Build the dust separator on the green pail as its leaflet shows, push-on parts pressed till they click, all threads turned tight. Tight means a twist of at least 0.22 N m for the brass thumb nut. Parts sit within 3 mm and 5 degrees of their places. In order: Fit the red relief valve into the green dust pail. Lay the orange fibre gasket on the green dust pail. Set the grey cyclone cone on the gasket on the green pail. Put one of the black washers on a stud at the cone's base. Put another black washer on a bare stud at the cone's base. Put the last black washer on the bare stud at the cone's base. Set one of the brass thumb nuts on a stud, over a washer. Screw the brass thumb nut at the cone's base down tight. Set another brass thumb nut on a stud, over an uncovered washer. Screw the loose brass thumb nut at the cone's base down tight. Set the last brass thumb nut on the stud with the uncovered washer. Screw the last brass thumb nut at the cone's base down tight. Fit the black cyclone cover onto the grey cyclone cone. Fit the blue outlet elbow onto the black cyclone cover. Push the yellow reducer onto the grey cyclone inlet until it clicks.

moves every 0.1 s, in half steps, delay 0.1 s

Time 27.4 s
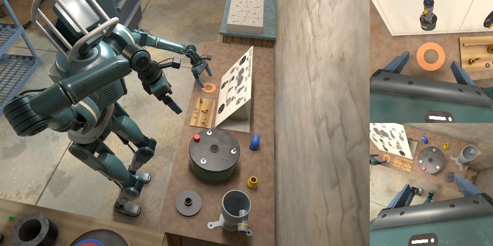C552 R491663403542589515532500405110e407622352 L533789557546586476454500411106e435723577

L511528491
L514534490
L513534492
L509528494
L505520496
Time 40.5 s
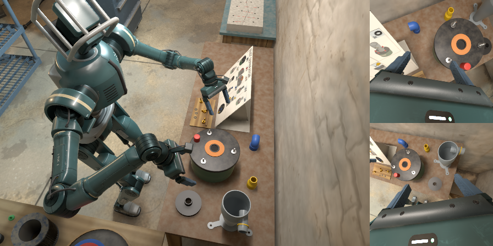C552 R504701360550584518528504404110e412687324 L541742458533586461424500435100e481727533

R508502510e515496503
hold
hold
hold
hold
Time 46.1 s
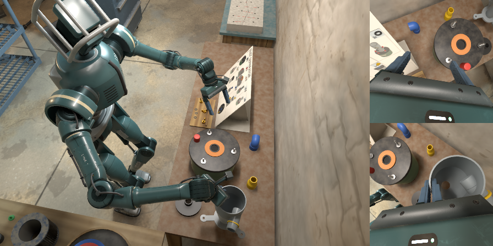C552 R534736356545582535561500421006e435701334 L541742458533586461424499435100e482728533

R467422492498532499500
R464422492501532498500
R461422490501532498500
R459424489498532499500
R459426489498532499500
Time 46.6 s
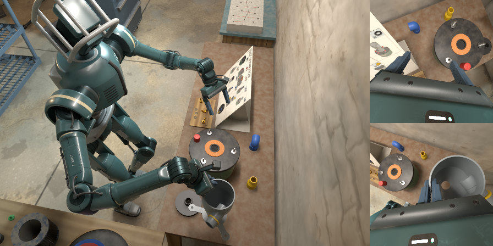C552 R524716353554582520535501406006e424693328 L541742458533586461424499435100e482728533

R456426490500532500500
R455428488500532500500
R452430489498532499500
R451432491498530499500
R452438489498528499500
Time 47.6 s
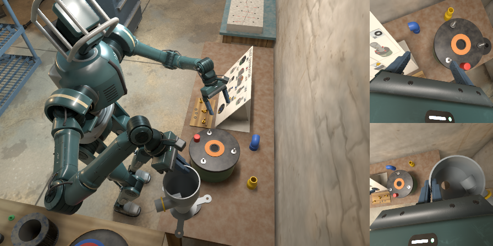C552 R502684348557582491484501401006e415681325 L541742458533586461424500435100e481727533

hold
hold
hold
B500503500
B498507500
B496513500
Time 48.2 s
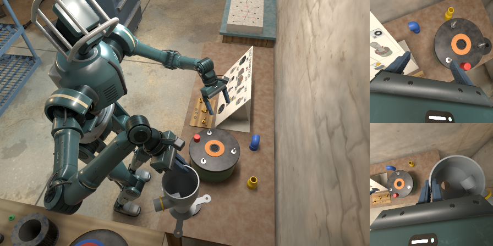C552 R502684348557582491484501401006e415681325 L541742459533586461424500435100e481727534

B494519500
R498498503497502501500 B493524500
B492527500
B491530501
B490533501
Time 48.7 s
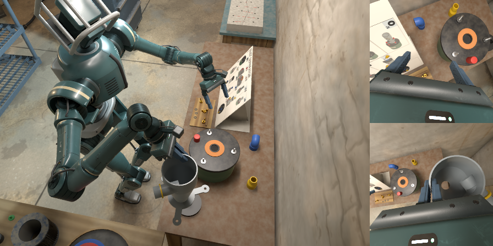C552 R501684360556582490483500401006e414681336 L540742470533586461424500435100e481727545

B490535500
B490536500
B489536501
B489536501
B490534500
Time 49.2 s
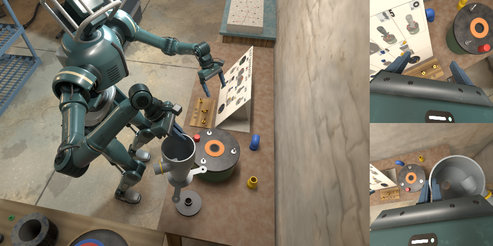C552 R500684380557582490483500401006e413681356 L539742490534586461425500434100e479727564

B491532500
B492529500
B493525500
B494520500
B495515501
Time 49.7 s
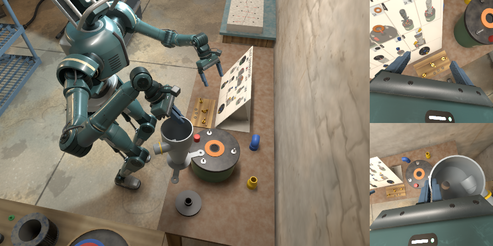C552 R498684397557582490483500401006e412681373 L537742507534586461425499434100e477727582

B496510501
B498505500
hold
hold
hold
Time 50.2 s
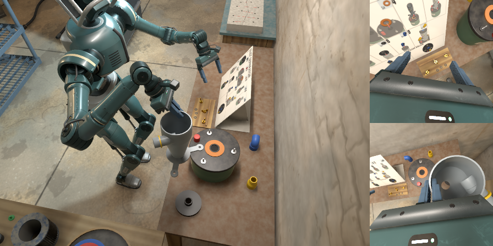C552 R497684402557582490483500401006e411681378 L536742512534586461425499434100e477727587

hold
R508500506498502499500
R518502510498506499500
R534506518499512502500
R547510527499518502500
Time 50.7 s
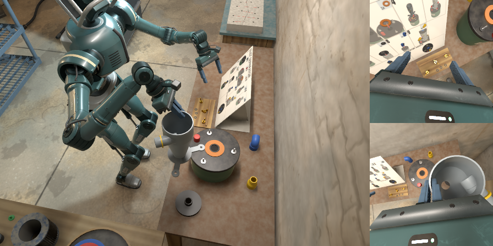C552 R499685403557582489482500402006e413681379 L536742512534586461425500434100e477727587

R561516534498522499500
R565520537498524499500
R565524537498524499500
R563530536498524499500
R563534536498524499500
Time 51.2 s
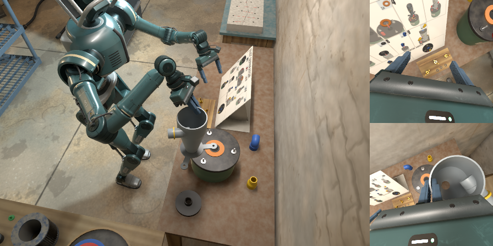C552 R515690412553582478462500407006e432681386 L537742512534586461425500434100e477727587

R561536534500524500500
R560540533500524500500
R558544532498524499500
R555546530497522501500
R553546529499522502500
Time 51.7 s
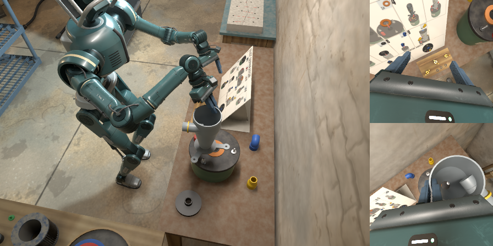C552 R532701421547582467442500419006e449684399 L537742512534586461425500434100e477727587

R548544525500522500500
R542540524498520499500
R528528516497514501500
R517516511499508502500
R507506505
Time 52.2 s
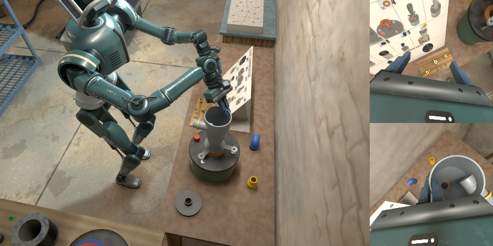C552 R544712427540582458428500431006e460686413 L537742512534586461425500434100e477727587

R502502501500500500500
hold
hold
R497496501499498502500
R496496502499496502500
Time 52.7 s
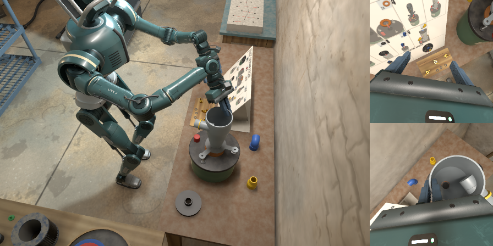C552 R546713427539582458427500432006e461687414 L537742512534586461425500434100e477727587

R495496504499492502500
R495498504499488502500
R495498504499488502500
R495498504499488502500
R498500503499490502500
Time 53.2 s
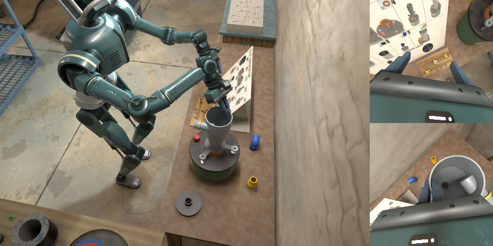C552 R545713428542582461433499426006e459687412 L537742512534586461425500434100e477727587

R498504503499494502500
R497508501
R498508499
R500508500
R500508500
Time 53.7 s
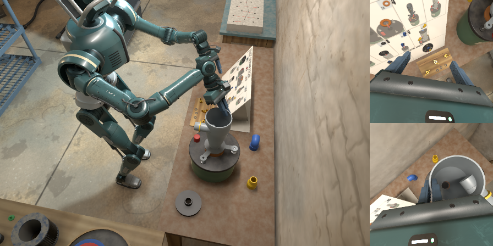C552 R544715429543582463436499423006e458688410 L537742512534586461425500434100e477727587

hold
R498502499
hold
hold
R499498502
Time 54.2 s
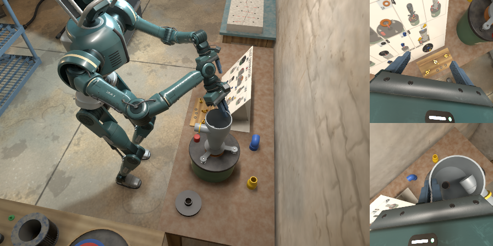C552 R544716428543582463436499423006e458689410 L537742512534586461425500434100e477727587

hold
hold
R500502500
R500508500
R499516502
R497518501
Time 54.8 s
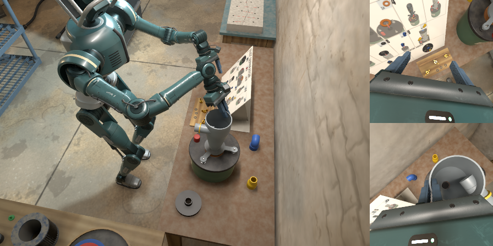C552 R544717429543582463436499423006e458689410 L537742512534586461425500434100e477727587

R498514499
R498506499
R500504500
hold
hold
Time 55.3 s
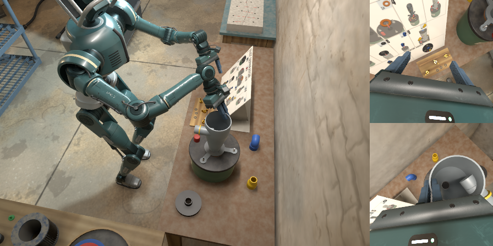C552 R544720429544582463436499423006e458691410 L536742512534586461425500434100e477727587

hold
R499506502500500500520
hold
R500504500
hold
hold
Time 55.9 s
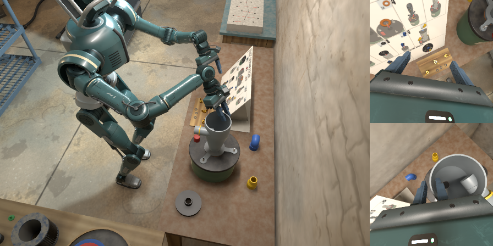C552 R544721429543582464436499423026e458691410 L537742512534586461425500434100e477727587

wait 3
R499490502 L500492500
R498480503 L500480500
R495464507500498500500 L500462500
R489452512500496500500 L498448499
R481450528500492500500 L498440499
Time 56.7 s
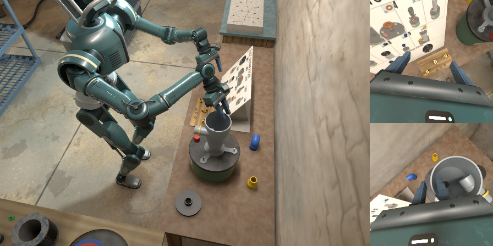C552 R544717429544582464437499423026e458689410 L537738512534586461425500434100e478726586

R472460544500486500500 L499444502
R465480558500478500500 L499458502
R461500568500470500500 L500472500
R462520573500468500500
R465532573500468500500
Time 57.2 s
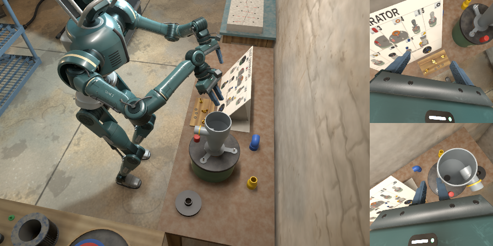C552 R536709442550582471451499413026e457687408 L536725512534586461425500434100e483720585

R469542571500468500500 L502500501
R471548567502468501500
R472552566502468501500
R473556564500466500497 L500500500
R474560562500466500500
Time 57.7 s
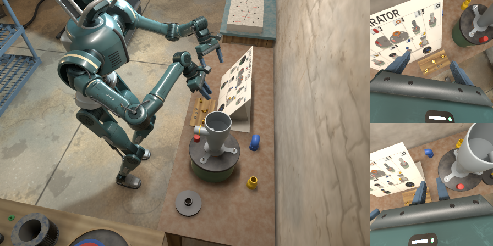C552 R527720461556582487479500402026e456694408 L537724512534586461425499434100e483719585

R477562559503468499500
R479564559503468499500
R481566557500468500500
R482568555500468500500
R483568554500466500500e495526507
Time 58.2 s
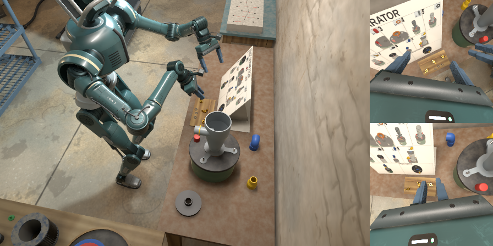C552 R521737477557582505509500400023e454704409 L536724512534586461425500434100e483719585

R484570552501466498500
R487570551501468498500
R488572550500468500500
R489572548500468500500
R490574546502468501500
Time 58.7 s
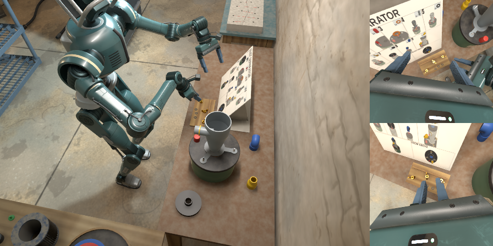C552 R517756492554581522539500408023e453712413 L536724512534586461425500434100e483719585

R491576545502468501500
R493576542501468498500
R496576541501468498500e505518528
R497574537500470500500
R499568533500474500500
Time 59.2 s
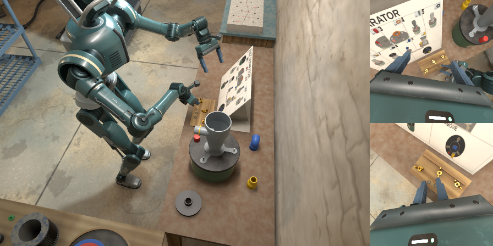C552 R515777504545581538565500424023e453719419 L536724512534586461425500434100e483719585

R500552524500482500500
R500534514500490500500
R500514507
hold
R500500500
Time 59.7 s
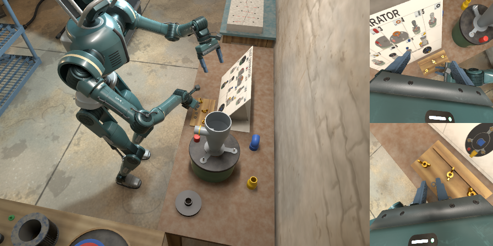C552 R515789510539581544575500434023e454722426 L537724512534586461425500434100e483719585

R501500498
hold
R501504498
R501512496
R503522499
R505528503
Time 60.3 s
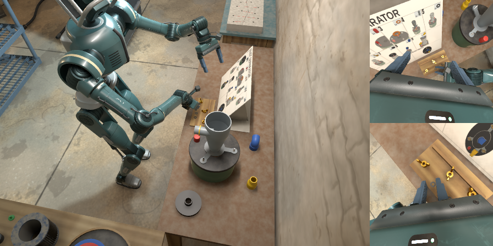C552 R516791509539581544575500434023e454723426 L536724512534586461425500434100e483719585

R504526505
R503520502
R502512501
R502508501
hold
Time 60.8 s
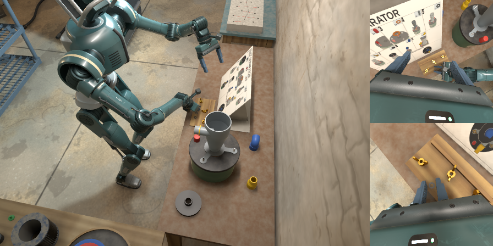C552 R517796510539581544575500434023e454725429 L536724512534586461425500434100e483719585

hold
hold
R500504500500500500489
hold
hold
hold
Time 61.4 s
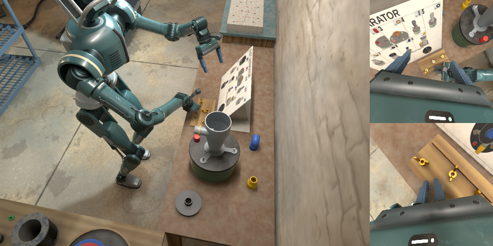C552 R517796510539581544575500434014e454725429 L536724512534586461425500434100e483719585

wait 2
R499496497
R498486496
R500466490
R497450479e504472466
R493438464500502500500e498464450
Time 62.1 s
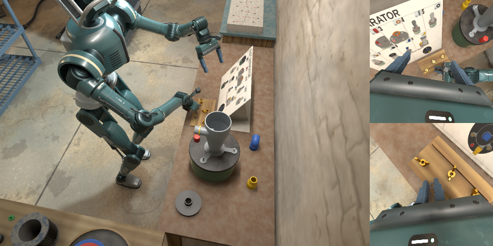C552 R517792509539581544575500434014e454724427 L537724512534586461425499434100e483719585

R489434449500506500500e490464440
R488434439500508500500
R487436433500508500500
R484440428500508500500
R482446427500508500500
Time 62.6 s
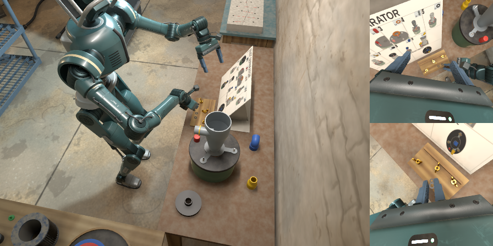C552 R514775495542581542571500430014e450714411 L537724512534586461425499434100e483719585

R481450424502508501500
R482454420500508500500
R483460418500510500500e452460443
R484462417500510500500
R484466414499508502500
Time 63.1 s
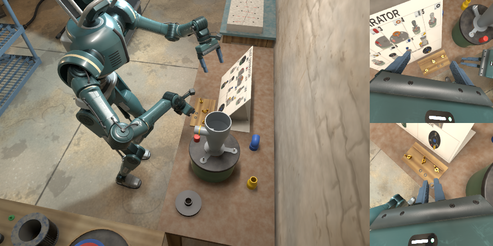C552 R508762474545580539565500424014e438705394 L536724512534586461425499434100e483719585

R482470413499508502500
R483474411500508500500
R487476409500508500500
R490480408500510500500
R494484409500510500500
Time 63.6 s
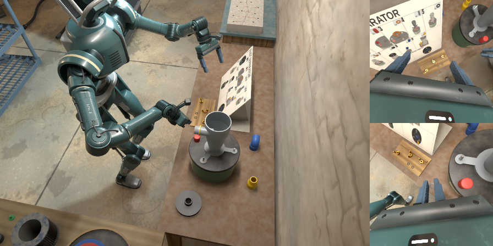C552 R504753450548581535559500419014e421697383 L536724512534586461425499434100e483719585

R497488406502508501500
R501492406500508500500
R505498407500510500500
R514502408500510500500
R525508410500508500500e498492499
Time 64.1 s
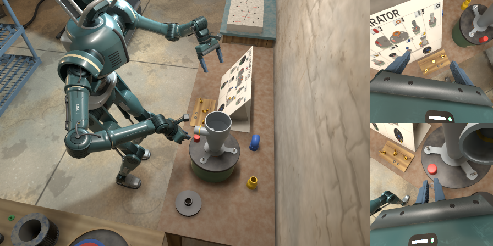C552 R503751425551581531552500414014e408692378 L536724512534586461425499434100e483719585

R533514416499508502500
R542518427
R543520440500504500500
R536518462
R523512477
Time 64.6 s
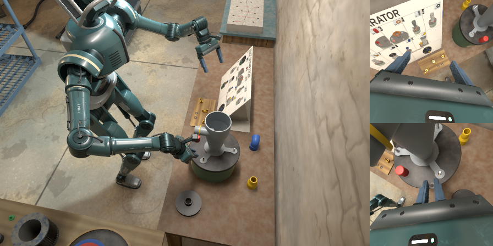C552 R513754403552581528547501412014e411693379 L537724512534586461425500434100e483719585

R512504489
hold
hold
R500500500
hold
R502498501
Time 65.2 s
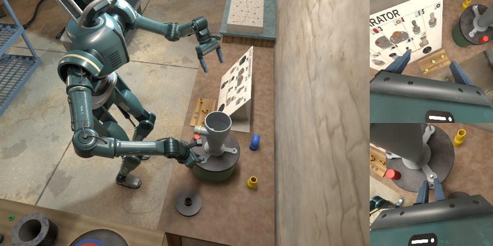C552 R516756400552581528546500411014e414694380 L537724512534586461425500434100e483719585

R508496503
R515494506
R523494509
R525498510
R520502509
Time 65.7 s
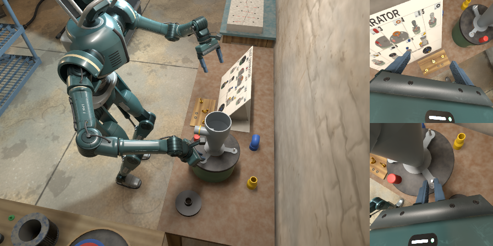C552 R520754402552581528546500411014e417695381 L536724512534586461425500434100e483719585

R513504506
R506504502
hold
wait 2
R498502499
R498504499
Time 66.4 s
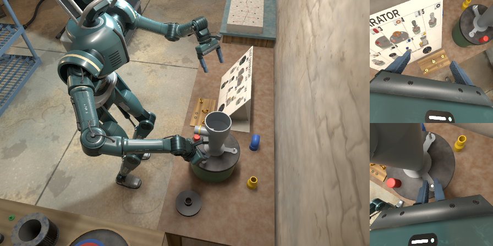C552 R522755403552581528546500411014e420695382 L537724512534586461425500434100e483719585

R499506502
R499508502
R499512502
R500514500
R500516500
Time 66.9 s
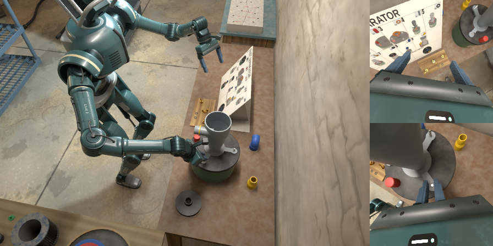C552 R522757403552581527546500411014e420696382 L537724512534586461425500434100e483719585

R500518500
R500514500
R500510500
hold
R500502500
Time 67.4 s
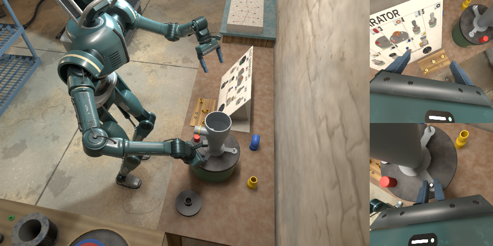C552 R522761403552581527546500411014e420698382 L537724512534586461425500434100e483719585

hold
hold
R500500500500500500507
hold
hold
